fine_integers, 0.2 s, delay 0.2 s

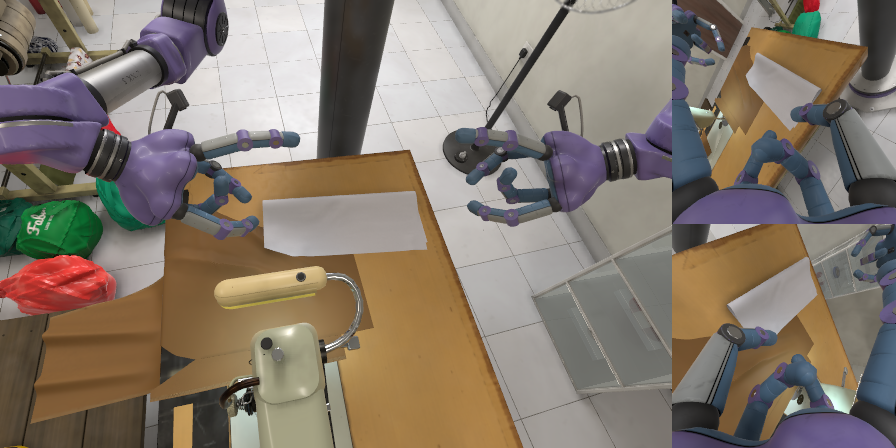R 518 -102 897, -21 70 -68, 85 47 23, 37, tips 0 -27 178, 140 0 161, 0 30 179, 26 0 114. L 393 281 896, 5 -79 -61, -100 -5 -2, 37, tips 0 27 177, 140 0 160, 0 -30 179, 26 0 113. Camera 781 56 1374, -49 -1 -87, -18 98 8
51837,-10162,89715,-11499,-21727,-7703,3733,0,-2713,17773,13974,-1,16069,27,2980,17890,2622,0,11351,39286,28110,89611,17196,-16459,8719,3698,0,2662,17702,14031,0,16040,-7,-2995,17893,2581,0,11327

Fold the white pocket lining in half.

done
